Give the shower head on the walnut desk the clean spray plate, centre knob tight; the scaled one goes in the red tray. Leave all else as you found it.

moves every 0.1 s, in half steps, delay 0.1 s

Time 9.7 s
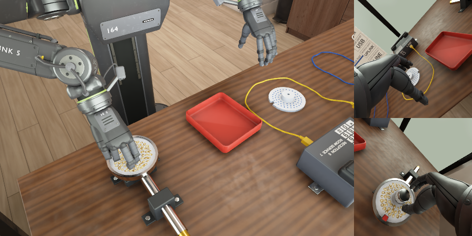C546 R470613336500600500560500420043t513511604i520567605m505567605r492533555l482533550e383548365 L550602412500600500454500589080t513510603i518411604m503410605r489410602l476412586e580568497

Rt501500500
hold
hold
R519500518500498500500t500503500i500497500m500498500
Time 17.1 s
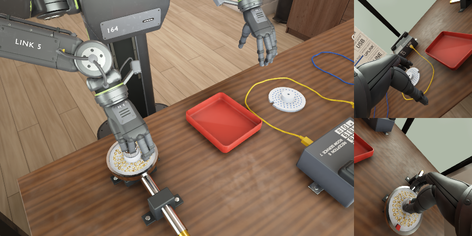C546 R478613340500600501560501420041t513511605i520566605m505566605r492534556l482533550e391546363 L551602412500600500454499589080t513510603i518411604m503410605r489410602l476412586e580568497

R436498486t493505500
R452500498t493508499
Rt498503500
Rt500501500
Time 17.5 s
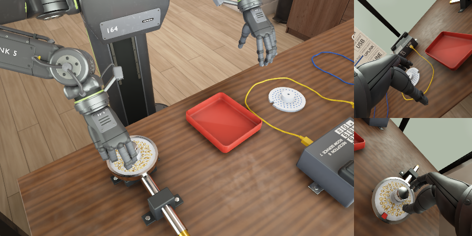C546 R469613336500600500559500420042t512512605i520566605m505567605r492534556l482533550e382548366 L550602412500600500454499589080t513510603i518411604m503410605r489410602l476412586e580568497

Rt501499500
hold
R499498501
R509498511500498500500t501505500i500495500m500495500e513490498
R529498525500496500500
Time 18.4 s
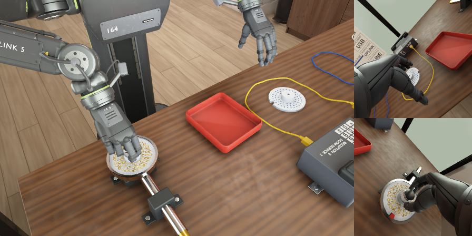C546 R472613340500600500561500421031t513517604i520560605m505560605r492534556l482533550e385546365 L550602412500600500454499589080t513510603i518411604m503410605r489410602l476412586e580568497

R499498501500502500500t500499500i500494500m500495500
R499498501t500503499i499498499m500499499
R499498501500484500500t501509498i499496498m500497498r500500498l501500499
R497498503500454500500t502516496i499494498m500494497l501500498
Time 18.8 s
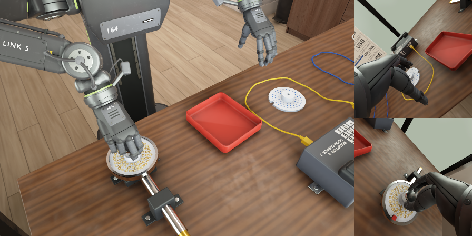C546 R473613340500600500560500420027t512518605i520557606m505557606r492534556l482533550e386546365 L550602412500600500454499589080t513510603i518411604m503410605r489410602l476412586e580568497

R497494503500430500500r500500497
R499490501499420499500t501515497i499492499m500493498l500500498e468524505
R500488500500432497500t500513497i499492498r500500498l500500498
R500488500499456496500r500500498l500500498
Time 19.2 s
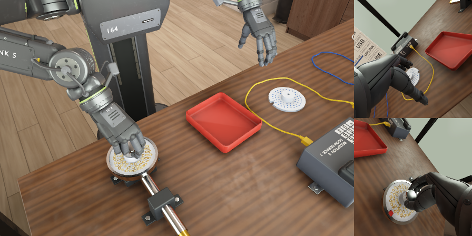C546 R473613341499600501581501442024t514521604i520557605m506557605r492534553l482533548e382548366 L550602412500600500454499589080t513510603i518411604m503410605r489410602l476412586e580568497

Rr500500498l500500498
hold
Rt499514496r500500498l500501498
hold
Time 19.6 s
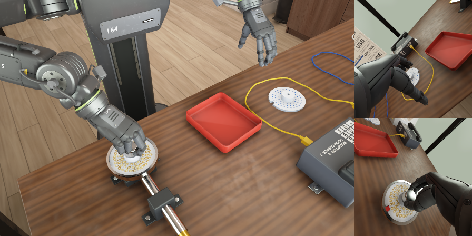C546 R473613341500600500591500458024t514520604i520557605m506557605r492534551l482533546e380551366 L550602412500600500454499589080t513510603i518411604m503410605r489410602l476412586e580568497

Rt499511497i499494498m499495498l500500499
Rt500504499i500498499m500498499r500500501l500499500
Rt500499500i500501500m500501500l500499501
Ri500501500m500502500
Rt500499500i500502500m500502500
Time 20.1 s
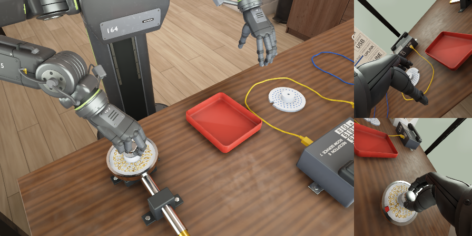C546 R473612340501600500591499458027t514518605i521557605m506557605r492534550l482533545e380550366 L550602412500600500454499589080t513510603i518411604m503410605r489410602l476412586e580568497

Rt500498500i500503500m500503500
Rt500495500i500507500m500506500r500500501l500500501
Rt500494500i500508500m500507500r500500502l500500502
Rt499496500i499505500l500500503
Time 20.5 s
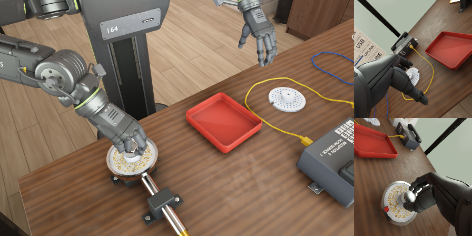C546 R473611340501600500591499458033t514516605i521561605m506561605r492534551l482533545e380550366 L550602412500600500454499589080t513510603i518411604m503410605r489410602l476412586e580568497

Rr500500502
Rr499500503l501499502
Rr500500502l500500501
R499500501500504500500r500500502l500500501
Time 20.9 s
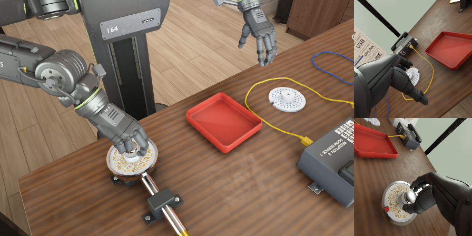C546 R473612341500600500591500458042t513512605i520566605m506566605r492533553l482533549e380550366 L550602412500600500454499589080t513510603i518411604m503410605r489410602l476412586e580568497

R499500501501518501500l500500501
R497502503501536501500
R499504501500550500500
R499504501500556500500
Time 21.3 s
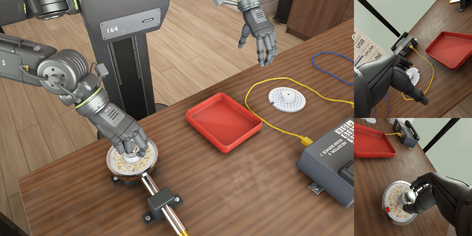C546 R473612341500600501587500451042t513511605i520566605m505566605r492533555l482532550e381550366 L550602412500600500454499589080t513510603i518411604m503410605r489410602l476412586e580568497

R500504503497558500500
R500502503500556500500e528486494
R499502501499542499500
hold
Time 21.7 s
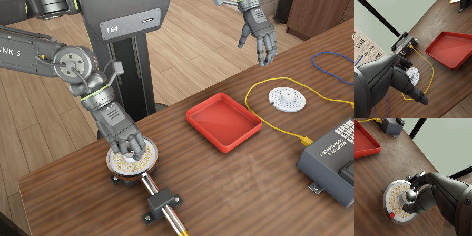C546 R473613341500600500568500426042t513511605i520566605m505566605r492533555l482532550e384549365 L550602412500600500454499589080t513510603i518411604m503410605r489410602l476412586e580568497

R499498501
hold
hold
hold
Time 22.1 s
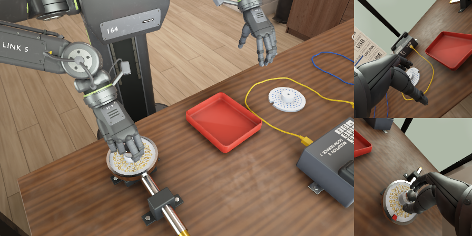C546 R473613341500600500560500420042t513511605i520566605m505566605r492533555l482532550e385548364 L550602412500600500454500589080t513510603i518411604m503410605r489410602l476412586e580568497

R479498485
R461498474
R459500494
R475500526
R508500549
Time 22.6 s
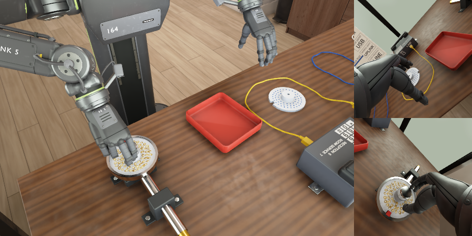C546 R469613338501600500560500420042t513511605i520566605m505566605r492533555l482532550e381549366 L550602412500600500454499589080t513510603i518411604m503410605r489410602l476412586e580568497

R538498553
R559498537i501496500
R563498516i501492500e569482483
R546498484m501494499e554488488
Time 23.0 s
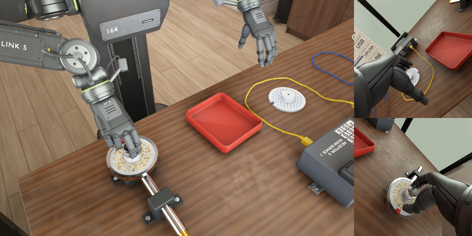C546 R472613344500600500559500420046t513511605i520569605m505572606r492533555l482532550e384549365 L550602411500600501454499589080t513510603i518411604m503410605r489410602l476412586e580568497

R523498456i500499500
R489500442500500500500i500501500m500499500
R461500446i500501500
R441498468t499501500m500501500
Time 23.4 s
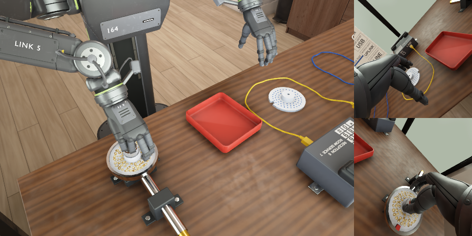C546 R478613340500600500560500420042t513511605i520566605m505566605r492533555l482532550e390547363 L551602412500600500454499589080t513510603i518411604m503410605r489410602l476412586e580568497

R436498491t493506500
R449500521t493509500
R473500549t498504500
R507498559t501501500
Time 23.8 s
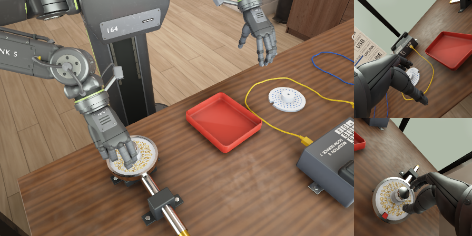C546 R469613337500600500560500420042t512512605i520567605m505567605r492533555l482532550e381549366 L550602412500600500454499589080t513510603i518411604m503410605r489410602l476412586e580568497

R536498557e541484489
R559500537t501499500
R564498514i501491500m500497500
R548498482m501493500
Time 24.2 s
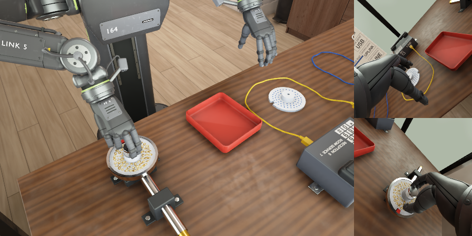C546 R472613344500600500559500419045t512513605i520570605m505572606r492533555l482532550e385548365 L550602411500600501454499589080t513510603i518411604m503410605r489410602l476412586e580568497

R523498456i500499500
R488500444i500501500m500499500
R459498447m500501500
R441498468e447504515
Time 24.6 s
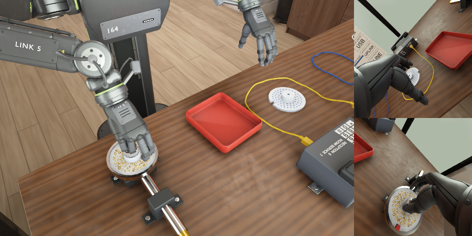C546 R478613340500600500560500420042t513511605i520566605m505566606r492533555l482532550e390548363 L551602412500600500454500589080t513510603i518411604m503410605r489410602l476412586e580568497

R436498486e441506518
R452500498t493508499
R473500505t498503500
Rt500501500
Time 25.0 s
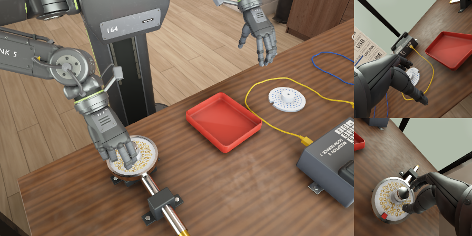C546 R469613336500600500560500420042t512512605i520566605m505567606r492533555l482532550e382549366 L550602412500600500454499589080t513510603i518411604m503410605r489410602l476412586e580568497

hold
hold
hold
R519500518500498500500t501505500i500495500m500495500
